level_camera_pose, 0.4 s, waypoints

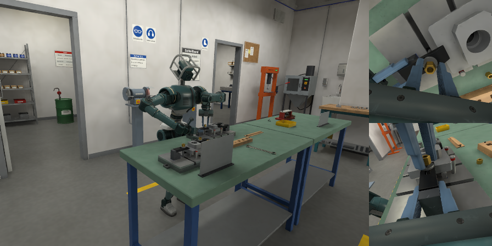R 134 427 1585, 74 21 64, 66 0 -75, 30. L 176 391 1621, 1 100 0, 100 -1 -3, 26. Base. Camera 502, 1 23 97, 100 -3 0
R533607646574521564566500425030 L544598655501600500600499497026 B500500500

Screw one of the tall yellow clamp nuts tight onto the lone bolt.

R533607646574521564566500425000 L544598655500600500568500573026
